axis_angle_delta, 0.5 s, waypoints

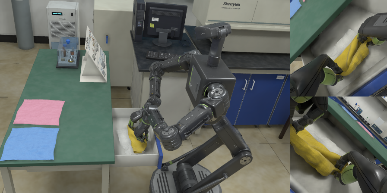R 389 -98 696, 5 1 -100, 98 17 6, 9, tips 15 35 124, 23 59 125, 6 59 125, -10 40 64, -21 39 58. L 354 66 752, -42 3 -91, -90 7 42, 0, tips 14 -37 125, 23 -50 126, 6 -50 127, -10 -43 56, -22 -42 51. Base. Camera 626 1368 1918, -16 -82 -55, -99 13 9

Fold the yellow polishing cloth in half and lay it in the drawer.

right position: 0.0 0.0 -0.1; gripper: 0.9; thumb: 0.0 0.0 0.0; index: 0.0 0.0 -0.1; middle: 0.0 0.0 0.0; ring: 0.0 0.0 0.0; little: 0.0 0.0 0.0
left position: 1.5 0.5 -1.6; rotation: -0.16 -0.98 -0.09 3.8; thumb: 0.4 -2.7 -1.0; index: -0.3 1.2 -0.5; middle: -0.1 1.4 -0.7; ring: 0.0 0.0 0.0; little: 0.1 0.0 0.1
base: 0.0 0.0 0.0
